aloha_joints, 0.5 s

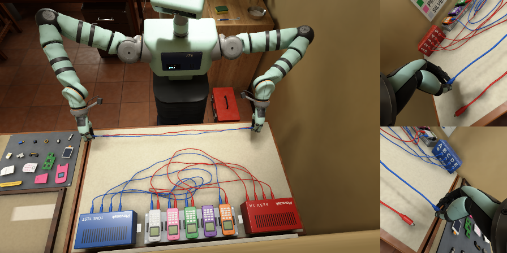R joints 37 122 -50 129 78 -31 59, 413 -418 78, 0 0 -100, 100 -1 0, 5, tips 12 30 105, 21 47 105, 4 48 105. L joints 48 107 -48 140 73 -61 86, 414 321 78, 0 0 -100, -100 0 0, 5, tips 13 -30 104, 20 -48 105, 5 -49 105. Torso joints 201. Base. Camera 871 -47 892, -51 7 -86, 8 100 4
[0.846, 1.872, -0.833, 2.447, 1.279, -1.059, 1.500, 0.07, 0.013, -0.030, 0.104, 0.020, -0.048, 0.105, 0.005, -0.049, 0.105, 0.651, 2.133, -0.867, 2.248, 1.367, -0.541, 1.033, 0.06, 0.012, 0.030, 0.105, 0.021, 0.047, 0.105, 0.004, 0.048, 0.105, 0.201, 0.000, 0.000, 0.000]

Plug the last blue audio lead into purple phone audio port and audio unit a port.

[0.845, 1.872, -0.833, 2.447, 1.277, -1.058, 1.501, 0.00, 0.015, -0.046, 0.099, 0.018, -0.041, 0.103, 0.005, -0.042, 0.102, 0.650, 2.139, -0.872, 2.250, 1.364, -0.533, 1.032, 0.00, 0.014, 0.047, 0.098, 0.019, 0.039, 0.102, 0.004, 0.039, 0.101, 0.201, 0.000, 0.000, 0.000]
